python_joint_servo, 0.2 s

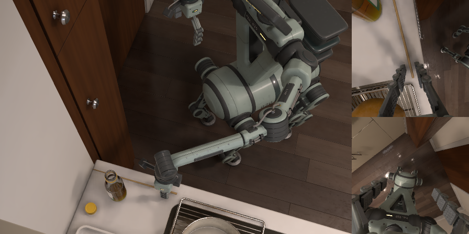R joints 154 18 -112 84 -31 100 -120, 406 -20 640, 0 0 -100, 0 -100 0, 116. L joints -62 146 53 51 -60 90 -36, 686 361 396, 0 0 -100, -71 -70 0, 26. Torso joints 221. Camera 856 737 1762, -21 -39 -90, -88 47 0
right.servo_j([2.694, 0.306, -1.950, 1.473, -0.536, 1.746, -2.095])
right.gripper.move(0.116)
left.servo_j([-1.088, 2.543, 0.928, 0.893, -1.049, 1.562, -0.631])
left.gripper.move(0.026)
torso.move(0.221)

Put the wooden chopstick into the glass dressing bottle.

right.servo_j([2.693, 0.306, -1.950, 1.472, -0.536, 1.746, -2.096])
left.servo_j([-1.089, 2.542, 0.928, 0.895, -1.050, 1.560, -0.630])
left.gripper.move(0.016)
